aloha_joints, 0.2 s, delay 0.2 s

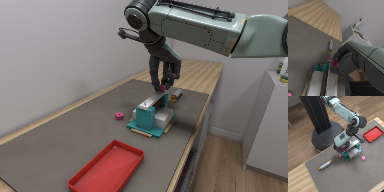R joints -1 45 57 -37 -111 98, 715 -114 128, 0 0 -100, -32 -95 0, 22, tips 20 35 148, 30 77 150, 8 77 149, -13 49 77. Torso joints 691. Camera 522 415 334, 41 -82 -41, -89 -46 2
[-0.011, 0.787, 0.989, -0.650, -1.937, 1.716, 0.19, 0.020, 0.035, 0.148, 0.030, 0.077, 0.150, 0.008, 0.077, 0.149, -0.013, 0.049, 0.077, 0.691]

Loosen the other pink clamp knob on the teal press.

[0.005, 0.577, 1.376, -0.623, -1.723, 1.136, 0.06, 0.020, 0.050, 0.145, 0.029, 0.070, 0.148, 0.008, 0.070, 0.147, -0.013, 0.049, 0.072, 0.691]
